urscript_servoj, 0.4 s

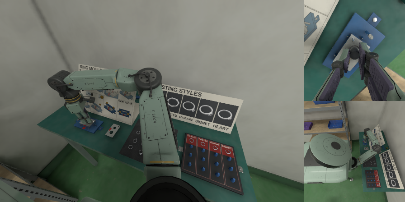R joints -20 107 -95 89 -73 86 162, 465 504 861, 0 0 -100, -82 -58 0, 17. Torso joints 600. Base. Head 20 42. Camera 235 29 1336, 70 25 -67, 34 -94 0
servoj([-0.3458, 1.8730, -1.6542, 1.5470, -1.2665, 1.4975, 2.8270])
rq_move(219)
set_torso([0.600])
set_base([0.000, 0.000, 0.0000])
set_head([0.3487, 0.7315])

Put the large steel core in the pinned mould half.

servoj([-0.3459, 1.8657, -1.6616, 1.5511, -1.2738, 1.4890, 2.8285])
rq_move(255)
set_base([0.000, 0.000, 0.0002])
set_head([0.3461, 0.7298])
